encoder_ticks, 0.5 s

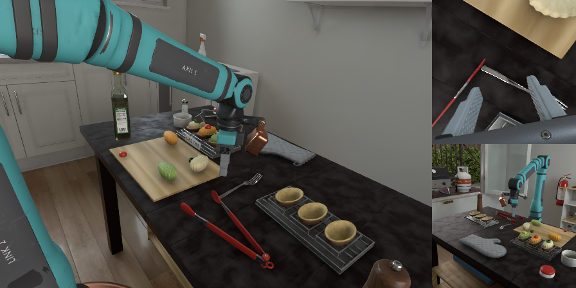R joints -19 -11 121 0 69 57, 501 149 95, 0 0 -100, 61 79 0, 61. Camera 140 -382 474, 47 77 -44, 87 -49 8
1834,1927,3430,2045,2834,2693,61

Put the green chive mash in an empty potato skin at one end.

1688,1884,3467,2048,2843,3104,61
